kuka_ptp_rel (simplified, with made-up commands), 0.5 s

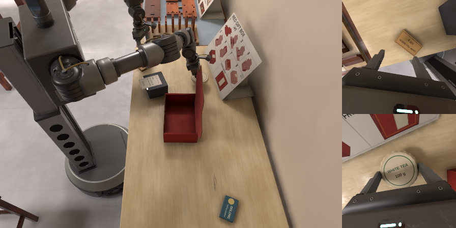R joints 92 -2 -124 56 -61 0 -5, 695 -113 58, 32 -14 -94, -40 -92 0, 100. L joints 104 31 -116 117 -62 -1 -57, 480 197 120, 8 -9 -99, -78 -63 0, 75. Torso joints 714. Base. Camera 165 -918 1028, 23 53 -82, 91 -40 0

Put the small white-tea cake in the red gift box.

R: PTP_REL {A1 10.04, A2 1.72, A3 4.27, A4 25.41, A5 -14.32, A6 1.25, A7 42.22}
R: GRIP(94.5)
L: PTP_REL {A1 -3.73, A2 -13.07, A3 0.82, A4 2.46, A5 -6.22, A6 -9.05, A7 66.86}
L: GRIP(90.1)
